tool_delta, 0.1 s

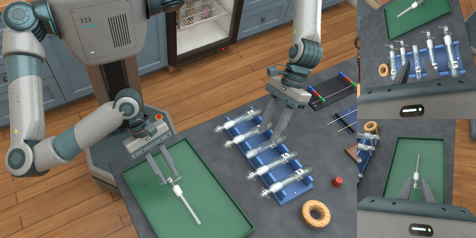R -37 837 395, 40 81 -43, -84 14 -53, 30. L 277 794 521, -28 85 -45, -44 31 84, 46. Camera 904, -1 81 59, 100 1 0

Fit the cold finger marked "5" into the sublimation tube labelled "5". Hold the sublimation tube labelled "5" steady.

R499500500 L500500500
